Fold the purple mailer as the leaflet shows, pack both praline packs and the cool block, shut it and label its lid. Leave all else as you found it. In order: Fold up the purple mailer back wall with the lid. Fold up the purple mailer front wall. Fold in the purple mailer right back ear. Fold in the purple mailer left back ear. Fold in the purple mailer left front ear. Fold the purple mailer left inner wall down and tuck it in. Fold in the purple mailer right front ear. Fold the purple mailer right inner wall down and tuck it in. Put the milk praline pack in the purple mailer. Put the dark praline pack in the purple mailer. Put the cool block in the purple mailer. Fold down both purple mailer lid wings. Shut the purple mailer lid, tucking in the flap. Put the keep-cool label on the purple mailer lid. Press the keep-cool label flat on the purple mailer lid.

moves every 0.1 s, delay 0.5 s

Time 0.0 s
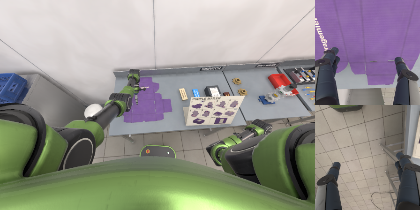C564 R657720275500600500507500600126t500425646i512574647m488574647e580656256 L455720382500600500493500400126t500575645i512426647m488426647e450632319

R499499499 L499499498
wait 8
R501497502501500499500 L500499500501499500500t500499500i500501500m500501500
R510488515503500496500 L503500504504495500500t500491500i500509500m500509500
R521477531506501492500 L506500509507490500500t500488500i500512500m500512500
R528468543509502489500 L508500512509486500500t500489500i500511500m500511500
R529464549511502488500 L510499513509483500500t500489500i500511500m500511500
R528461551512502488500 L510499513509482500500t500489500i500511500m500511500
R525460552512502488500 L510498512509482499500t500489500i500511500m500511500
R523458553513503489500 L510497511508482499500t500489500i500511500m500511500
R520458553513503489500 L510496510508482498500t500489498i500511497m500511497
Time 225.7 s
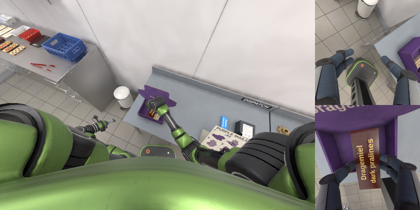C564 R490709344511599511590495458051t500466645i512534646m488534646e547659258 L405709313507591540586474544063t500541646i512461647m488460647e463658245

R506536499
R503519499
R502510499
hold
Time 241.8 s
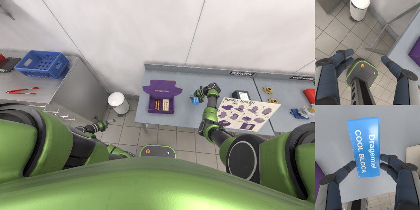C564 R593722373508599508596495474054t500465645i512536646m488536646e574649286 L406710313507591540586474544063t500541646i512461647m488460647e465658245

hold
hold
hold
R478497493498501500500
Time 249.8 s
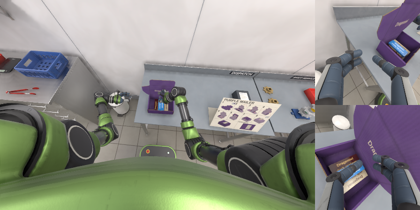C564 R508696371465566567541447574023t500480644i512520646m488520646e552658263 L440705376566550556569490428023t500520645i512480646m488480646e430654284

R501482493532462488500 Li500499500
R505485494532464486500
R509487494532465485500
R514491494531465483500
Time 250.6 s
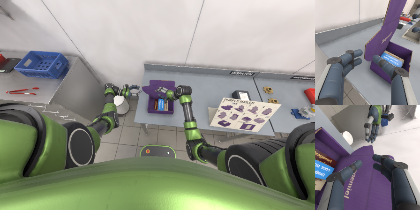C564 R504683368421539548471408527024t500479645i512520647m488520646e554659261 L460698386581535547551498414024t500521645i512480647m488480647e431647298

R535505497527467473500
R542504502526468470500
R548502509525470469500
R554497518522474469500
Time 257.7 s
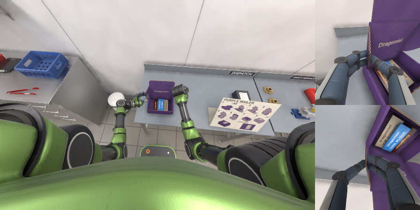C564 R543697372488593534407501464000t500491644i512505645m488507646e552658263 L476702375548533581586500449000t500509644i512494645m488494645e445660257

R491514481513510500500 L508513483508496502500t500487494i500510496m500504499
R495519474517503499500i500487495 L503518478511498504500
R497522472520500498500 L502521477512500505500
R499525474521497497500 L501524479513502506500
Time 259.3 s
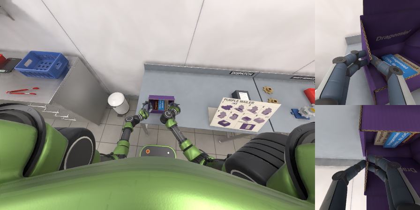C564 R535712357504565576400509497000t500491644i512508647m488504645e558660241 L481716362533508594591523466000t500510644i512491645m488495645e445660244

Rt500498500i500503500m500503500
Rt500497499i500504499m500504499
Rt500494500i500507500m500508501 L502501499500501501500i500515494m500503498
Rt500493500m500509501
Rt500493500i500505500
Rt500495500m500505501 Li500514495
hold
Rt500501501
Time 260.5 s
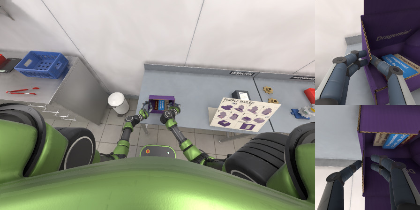C564 R535713357503566575400509496020t500479645i512516647m488515646e558660241 L481716362533508594591523466000t500509644i512491645m488495645e445660244

R500483480t500503500
R492486476494496497500t500492500i500509500m500510500
R478492472482488493500t500481499i500518500m500518500
R462495470473480490500m500517500
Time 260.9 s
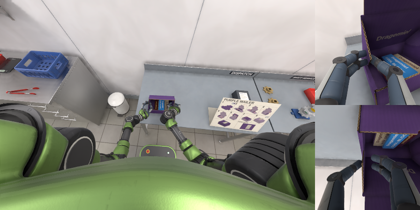C564 R535712356503566575400509496019t500480646i512517646m488516646e558660241 L481716362533508594591523466000t500509644i512491645m488495645e445660244

R448491473469472489500t500489500
R440484476470466490500t500497500
R437478478473462491500
R438472480477459492500t500501500 Li500515494m500502499
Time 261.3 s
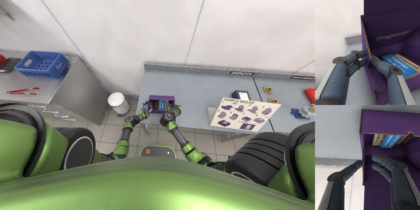C564 R534708350503568573401511494026t500478646i512521647m488520646e561660237 L481716362533508594591524466000t500509644i512491645m488495645e445660244

R439467482482457493500
R441462486487457494500
R442458492492459496500
R445454501498461497500
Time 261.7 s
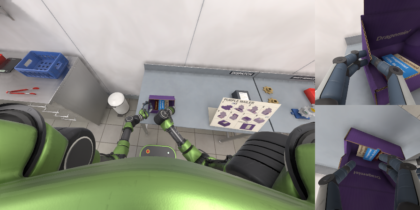C564 R517705341494588547409514460054t500463645i512535647m488534647e560660240 L481716362533508594591524466000t500509644i512491645m488495645e445660244

R449451510503463498500
R463451522508467497500
R482454535512473495500
R505462546513481492500
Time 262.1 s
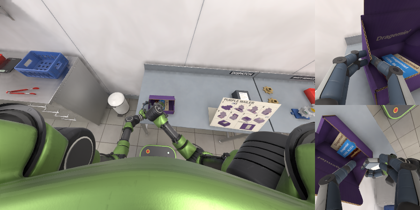C564 R497695335485596523439509422054t500464645i512535647m488535647e554660247 L481716362533508594591523466000t500509644i512491645m488495645e446660244

R525471551513489490500
R539481552511494489500
R549489549510498488500
R552499544508500488500
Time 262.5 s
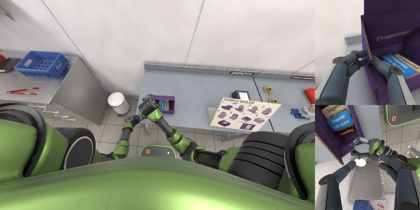C564 R481680339481596518475513404054t500464645i512535647m488535647e546659255 L482716362533508594591523466000t500510644i512491645m488495645e446660244

R552511538505501488500
R541519525501501490500 Lt500487493i500514495m500501500
R526521509495501494500
R511520495489500497500
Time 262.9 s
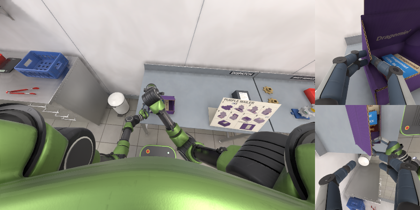C564 R489671356488595529490528404054t500464645i512535647m488535647e543658261 L482717362533508594591523466000t500510644i512491645m488495645e446660244

R503519488486500500500
R500520484487500500500
R499522480
R500526480
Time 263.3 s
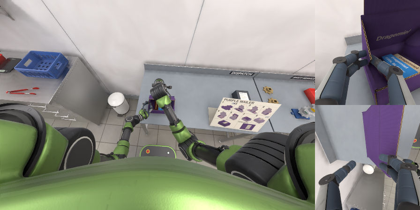C564 R504674368500595532494532406054t500464645i512535647m488535647e544658264 L481716362533508594591523466000t500509644i512491645m488495645e445660244

R500531483
R500535490496500501500
R501539497488500501500m500503501 Lt500487493i500512495m500507496
R501538504487500501500i500503501
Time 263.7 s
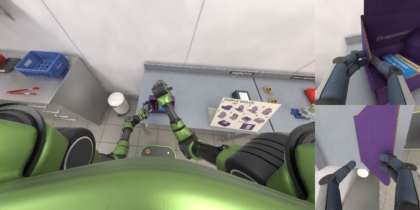C564 R506681364501598519494519402054t500464645i512535646m488535647e544657265 L482717362533508594591523466000t500509644i512491645m488495645e446660244

R501533509494500500500m500504501
R501528511i500503501m500504501
R501524514498500500500
R502518514496500501500i500501501m500502501
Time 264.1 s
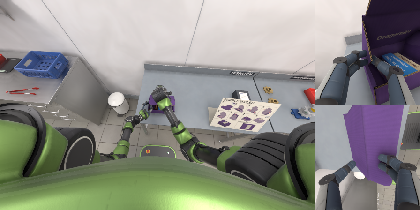C564 R505690360501599515494515401052t500464645i512533646m488532646e546658261 L481717362533508594591523466000t500510645i512492645m488495645e445660244

R501512510
Rm500499500
Ri500498500m500498500
Ri500497500m500497500
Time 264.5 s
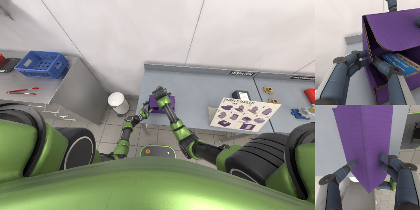C564 R506700362501600506494506400055t500464645i512536647m488536647e545657265 L482717362534508594591524465000t500511644i512493645m488497644e446660244

Ri500496500m500497500
Ri500495500m500496500 Lt500489495i500509497m500503499
Rm500496500 Lt500496498i500503499m500501499
Ri500495499m500496499 Lt500501500i500499500m500499500
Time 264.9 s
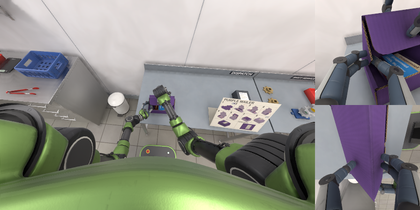C564 R506704365500600502494502400057t500464645i512538647m488538647e543656270 L482717362534508594591524465000t500511644i512492645m488497644e446660244

Ri500495499m500496499 Lt500502500i500498500m500498500
Ri500495499 Lt500503500i500497500m500497500
Rm500497500 Lt500504500i500496500m500496500
Rm500497500 Lt500505500i500495500m500491501
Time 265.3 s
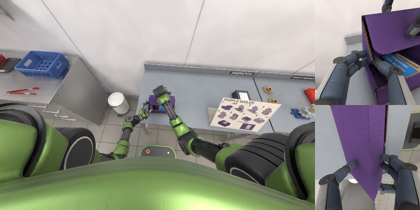C564 R506704365500600502494502400056t500464645i512537647m488537647e543656270 L482717362534508594591524465000t500511644i512492645m488497644e445660244

Lt500503501i500495501m500491502
Lm500492502
R501500500
Ri500497500 Lt500501500m500497501
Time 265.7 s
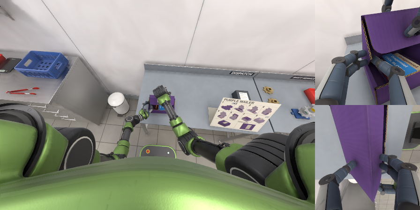C564 R506704365500600502494502400054t500464645i512535646m488535646e543656270 L482717362534508594591524465005t500514645i512489646m488494644e445660244

Li500499500
L500499498
L497499491
Rm500498500 L494498482
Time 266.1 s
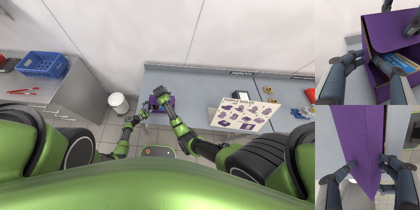C564 R506704365500600502494502400054t500464645i512535646m488534646e543656270 L482717362534508594591524465015t500517646i512484646m488485646e446660244

Rm500499501 L492497474
L491497471
Ri500498501 L491497470
L491497472
L494498480
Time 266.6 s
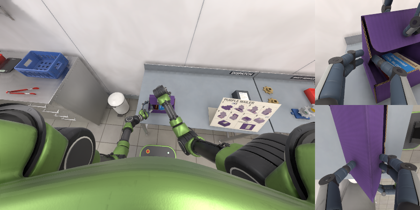C564 R506704365500600502494502400054t500464645i512535646m488534646e543656270 L481717361534508594591524465018t500518645i512483646m488484646e446660243

Rt500501501i500498500 L497498489
hold
hold
Rt500501500
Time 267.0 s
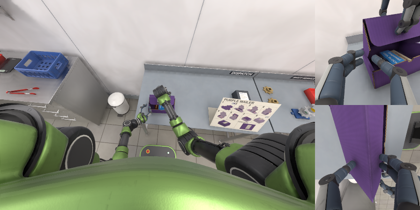C564 R506704365500600502494502400054t500464645i512535647m488535647e543656270 L478716352534509594591524465018t500518645i512483646m488484646e446659236

Rm500499499
R501504497504501499500i500498499
R502510494510501499500t500501499
R502516490516501499500
R503519487520500499500
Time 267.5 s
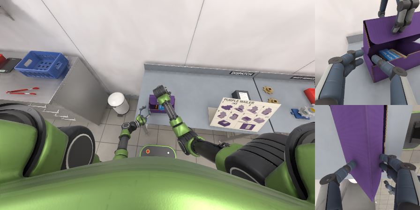C564 R506704366500600502494502400054t500464646i512535647m488535647e543656270 L477716348534508594591524465018t500518645i512483646m488484646e447658231

R503519487521500499500
R502518488519500499500
R501518490516500499500t500501500
R501517491515500499500t500501500
R501518491514500499500
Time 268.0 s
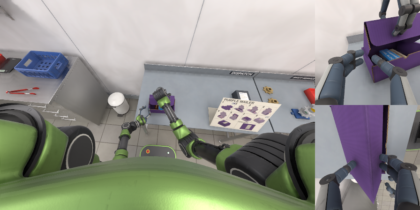C564 R506706365501599510493510401053t500465645i512535646m488535646e545657265 L477716348534508594591524465018t500518645i512483646m488484646e448658231

R500518490515500499500
R500516490512499499500t500501500i500499501
R500511493508499500500
hold
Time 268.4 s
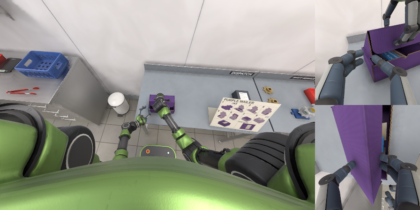C564 R506711362502595531493531405054t500464645i512535646m488535646e550660255 L477716348534508594591524465018t500518645i512483646m488484646e447658232

hold
Rt500503500i500497500m500498500
Rt500506499i500495499m500495500
Rt500505500i500496500m500497500
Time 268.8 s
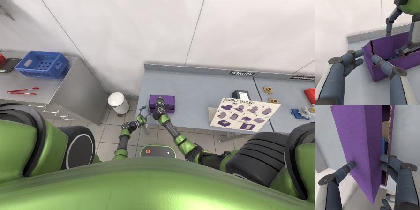C564 R506716359504589545494546411055t500463645i512535646m488535646e553660249 L477716348534508594591524465018t500518645i512483646m488484646e447658232

R501500497497500500500t500501500i500499500m500499500
R501499495494500500500t500499500i500501500m500501500
R501498493491500500500t500498500i500503500m500503500
R501497493490500501500t500501500i500501500m500501500
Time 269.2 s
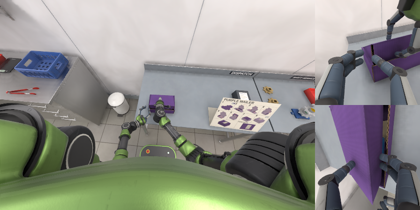C564 R506717359503587548494548413056t500462645i512535647m488535646e554660248 L477716348534508594591524465018t500518645i512483646m488484646e447658231

R501497493490500501500t500501500i500501500m500501500
R501497492490500501500t500497500i500507500m500506500
R501497492489500501500t500493500i500509500m500508500
R500498492490500500500t500497500i500505500m500505500
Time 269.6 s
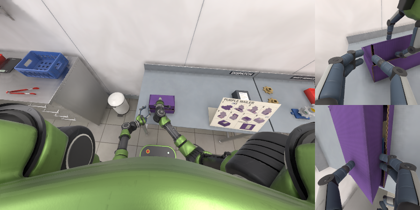C564 R506717358503589546494546412058t500460646i512535647m488535647e554660248 L477716348534508594591524465018t500518645i512483646m488484646e447658231

R500504493
R500511494496500500500t500499500i500496500m500497500
R501515495492500501500t500507500m500495500
R501514497486500501500
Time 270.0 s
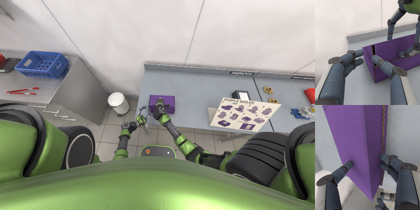C564 R506717356502593536494536407065t500456646i512538647m488538647e553660249 L477716348534508594591524465018t500518645i512483646m488484646e447658231

R501510500483500501500
R500507500483500501500t500509500i500496499m500496499
R500505501484500501500t500509499i500494499m500495499
R500505500485500501500t500510499i500494499m500494499
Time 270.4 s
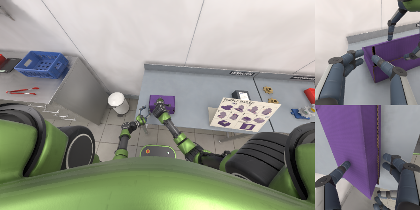C564 R506717354502596528494528404076t500450645i512543647m488543647e552660250 L477716348534508594591524465018t500518645i512483646m488484646e447658231

R500504500487500501500t500511500i500494500m500495500
R500503500489500501500t500500501i500503501m500504501
hold
R500501499495500500500t500495501i500505500
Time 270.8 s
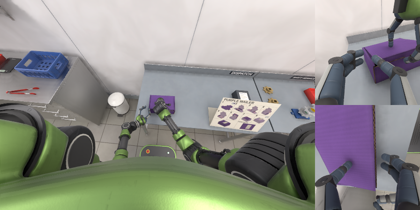C564 R507721353501599513493513401067t500455645i512540647m488538647e550660255 L477716348534508594591524465018t500518645i512483646m488484646e447658231

R501492499t500495501
R501480499t500495501
R500469500t500496501
R500464500t500499500
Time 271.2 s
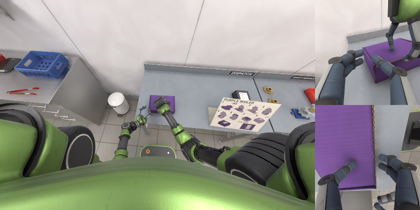C564 R506722353500600499493499400053t500464645i512534646m488533646e547658261 L477716348534508594591524465018t500518645i512483646m488484646e447658231

R500472499t500501500 L500499498
hold
hold
hold
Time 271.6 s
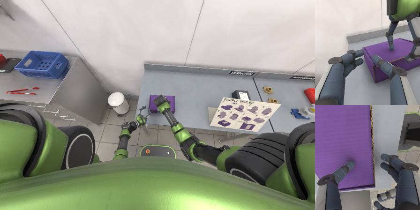C564 R507720353500600494493494400062t500459646i512539646m488538647e546658263 L477716348534508594591524465018t500518645i512483646m488484646e447658231

hold
hold
R515499512500506502500t500508500i500492500m500492500 L489493515502496505500
R530499524500513504500t500512500i500488500m500488500 L477487530504492509500
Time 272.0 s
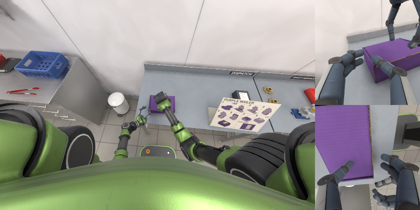C564 R506711353500600494493494400063t500459646i512539646m488538647e546658263 L477716348534508594591524465018t500518645i512483646m488484646e447658231

R543498534500518506500t500512500i500488500m500488500 L466480542506489512500
R548499536501520506500t500513499i500488500m500488499 L462478545506487512500
R551498535501520506500t500505499i500497500m500496499 L459475543507487512500
R552497532501519506500t500513496i500491498m500490498 L458472541507486512500
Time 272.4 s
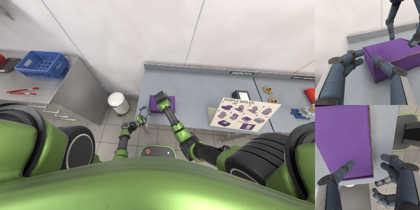C564 R506711353500600494493494400062t500459646i512539646m488538647e546658263 L477716348534508594591524465018t500518645i512483646m488484646e447658231

R553496529501519506500t500502500i500499500m500499500 L457470537507486512500
R554496527501519505500t500510497i500492498m500493498 L457468535508486512500
R556497525501519505500t500498502i500499501m500500501 L456467533508486511500
R556496523502519505500t500504499i500497499m500496499 L455465531508485511500
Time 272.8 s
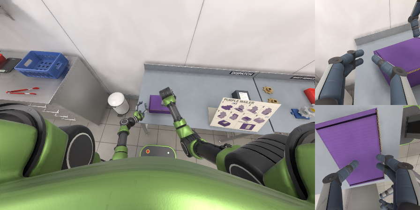C564 R517710362493600494478493403037t500472646i512527647m488526647e547657268 L468711360524507597590535476018t500518645i512483646m488484646e448658235

R557496521502518505500t500496502i500502501m500502501 L455463529508485510500
R555496518502517504500t500497501m500502501 L457464525508486510500
R540497512501512503500 L469473516506490507500
R523498505 L483484508
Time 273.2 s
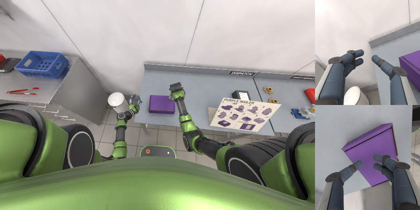C564 R534710372486599497458491410024t500480644i512521646m488521646e550656273 L453702373508501600587548493018t500518645i512483646m488484646e448659240

hold
hold
hold
hold
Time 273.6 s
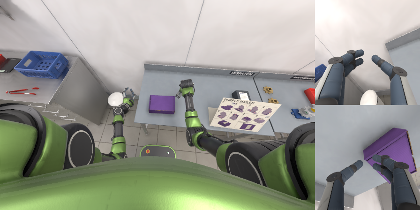C564 R552709380480598503441490420023t500480645i512520646m488520646e555654278 L439690383493492599581558511018t500518645i512483646m488484646e448660245

L500500499 B500499500
B501494500
B502488500
B502481501
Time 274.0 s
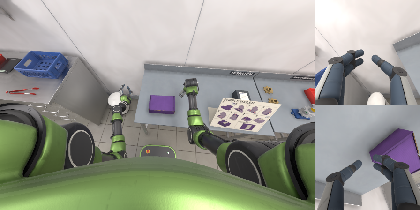C564 R558708381478598504436489424026t500478645i512521646m488521647e556654279 L434686385488488599578561516018t500518645i512483646m488484646e447660246

B503474501
B504467501
B504462500
B505457500
